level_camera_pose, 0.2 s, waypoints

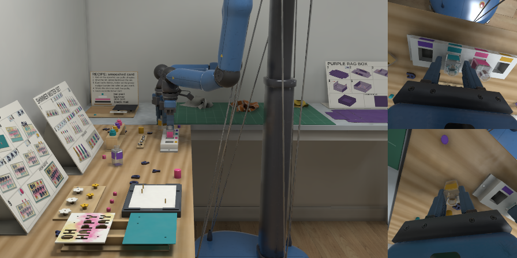R -144 483 2181, 0 100 0, 69 0 -73, 31. L -98 475 2003, 0 100 0, 2 0 -100, 48. Base. Camera 536, 0 23 97, 100 -1 0
R464621795500600500569500427031 L476619751500600500502500400048 B500500500

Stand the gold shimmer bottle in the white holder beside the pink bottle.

R464621795500600500569500427025 L475616751500600500502500400048
